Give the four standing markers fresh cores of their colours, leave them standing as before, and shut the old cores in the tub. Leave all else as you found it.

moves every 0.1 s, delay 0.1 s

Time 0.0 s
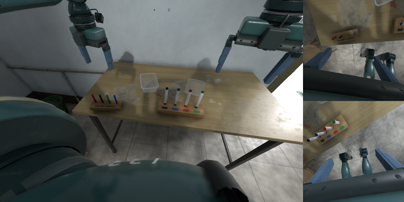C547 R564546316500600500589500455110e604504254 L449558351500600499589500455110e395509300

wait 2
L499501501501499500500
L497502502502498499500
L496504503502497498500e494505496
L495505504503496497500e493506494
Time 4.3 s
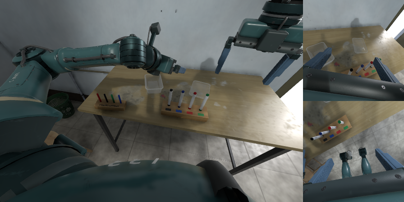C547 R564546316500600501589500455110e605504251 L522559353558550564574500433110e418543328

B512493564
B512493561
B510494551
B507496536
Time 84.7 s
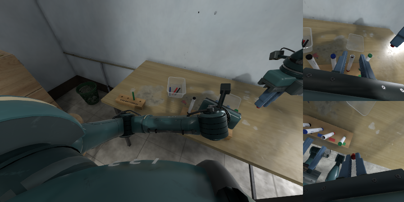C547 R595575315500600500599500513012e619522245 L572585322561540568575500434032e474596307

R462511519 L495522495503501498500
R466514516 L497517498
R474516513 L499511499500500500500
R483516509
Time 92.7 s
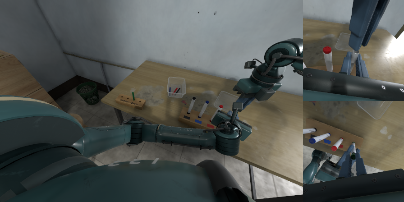C547 R587584320500600500599500513013e616525251 L589598321563534570574500433013e483596301

R500493500
R500498500
R500500500
hold
R503500499
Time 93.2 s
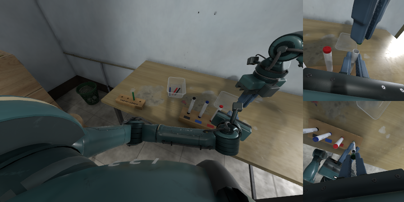C547 R587582320500600500599500512013e616524251 L589598321563534570574500433013e483597301

R514497491500502500500
R527493483500504500500 L500497500
R535490478500504500500 L500482500
R537489476499504500500 L500464500e510488508
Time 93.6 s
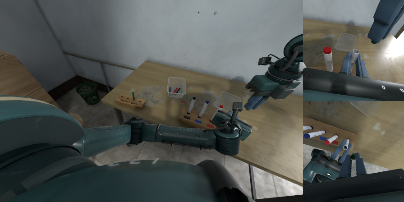C547 R594580315500600500600500509013e619524246 L589597321563535570574500433013e483596301

R537489476499504500500 L501452500e514483511
R537490476500505500500 L502449504501500501500e517480511
R536491477500505500500e510497472 L507455516502502505500e516475514
R532491480500504500500 L510468528503505509500e510472518
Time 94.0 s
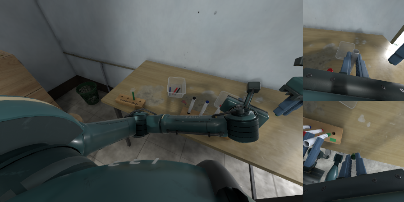C547 R610575305500600500600500502013e625523233 L590577323563535570574502433013e489590305

R526492484499503500500 L502485537504507512500
R519495488 L492500539506508514500
R510497494500501500500 L483508539506508515500
L479511537506508516500
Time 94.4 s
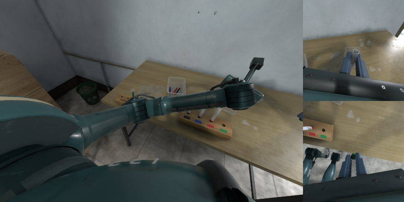C547 R620572298500600500600500499013e628523224 L589572338563542566565520426013e489580313

L477511536506509516500
L476512535506508516500
L476511536506508516500e474485518
L476512535506508516500e475484517
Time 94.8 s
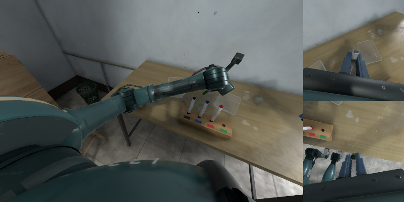C547 R621572298500600500600500498013e628523224 L580577353560550563548540422013e477576322

L476511535506508516500
L476512536506509516500
L476511536505509516500
L476512536505508516500
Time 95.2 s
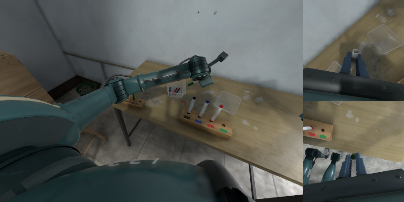C547 R621572298500600500600500498013e628523224 L569582369555558560526557422013e468569328

L477514536506508516500
L477517536506508516500
L478520536506509516500
L479524537506509516500
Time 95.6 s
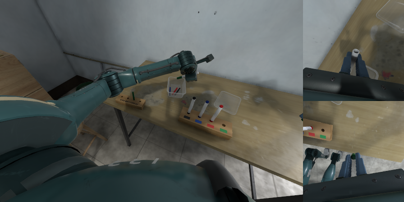C547 R621572298500600500600500498013e628523224 L560589384547565559502566425013e462564331

L480527538507508516500
L482527536506508515500
L486522529505507512500
L490515520505507511500
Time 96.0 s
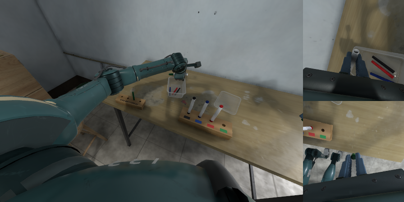C547 R621572298500600500600500498013e628523224 L552600400540570559477570432013e463562332

L495508510511518519500
L499502503517532528500
L500500500520538533500
L500500500521539534500e499484504
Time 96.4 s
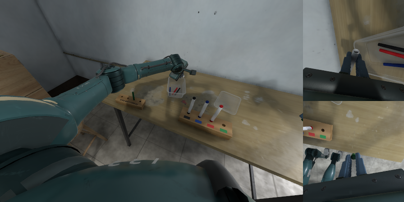C547 R621572298500600500600500498013e628523224 L550603404537571560437567461013e465560332

L500500500521540534500
L500499500521540534500
L500500500520539534500
L500501500520536532500
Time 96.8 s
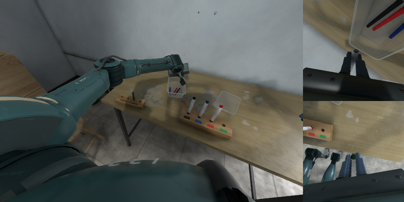C547 R621572298500600500600500498013e628523224 L550604404538570560407528525013e464554334

L499507499519522517500
L498513498517508501500
L498514498515502492500
L500509499515500490500
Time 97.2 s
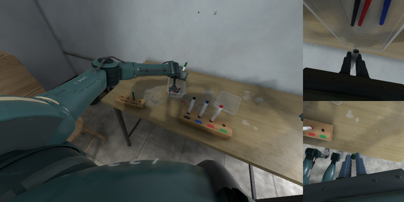C547 R621572298500600500600500498013e628523224 L549607403542560568415500552013e462554334

L501505499515500491500
L500503500514500492500
L500501500508500495500
L500500500503500498500
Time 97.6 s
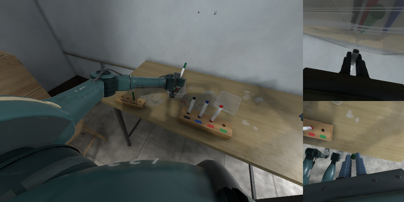C547 R621572298500600500600500498013e628523224 L549609403548540578415500553013e457566331

hold
hold
hold
hold
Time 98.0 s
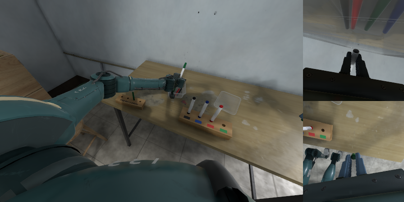C547 R621572298500600500600500498013e628523224 L549609403549539578415500553013e456566331

hold
hold
L501490502
L503480504
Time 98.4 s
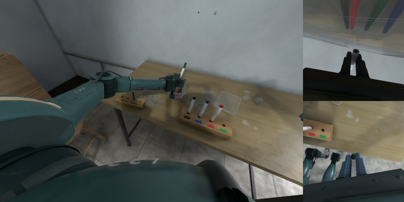C547 R621572298500600500600500498013e628523224 L549609403549539578415500553013e456566331

L503476505
L503477505
L503478505
L502481504498499497500
